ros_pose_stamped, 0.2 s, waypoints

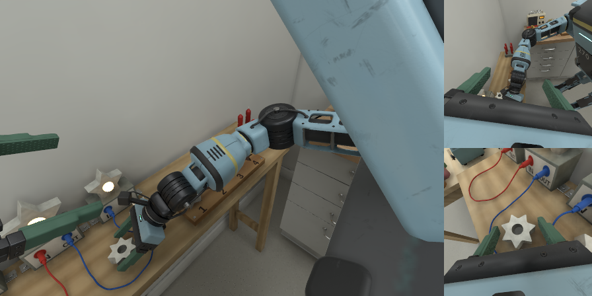R 585 180 30, 37 67 -64, 87 -48 0, 80. L 490 211 370, -1 -92 -40, -93 16 -34, 110. Base. Camera 218 255 566, 47 -63 -62, -81 -59 -1
right_pose: {position: {x: 0.5854, y: 0.1801, z: 0.0305}, orientation: {x: -0.781, y: -0.460, z: -0.363, w: 0.215}}
right_gripper: {position: 0.0802}
left_pose: {position: {x: 0.4902, y: 0.2105, z: 0.3701}, orientation: {x: 0.467, y: -0.693, z: 0.452, w: 0.311}}
left_gripper: {position: 0.1100}
base: {forward: 0.0000, left: 0.0000, turn_left: 0.000}

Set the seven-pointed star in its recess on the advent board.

right_pose: {position: {x: 0.5852, y: 0.1803, z: 0.0270}, orientation: {x: -0.781, y: -0.460, z: -0.364, w: 0.215}}
left_pose: {position: {x: 0.4902, y: 0.2105, z: 0.3702}, orientation: {x: 0.467, y: -0.693, z: 0.452, w: 0.311}}
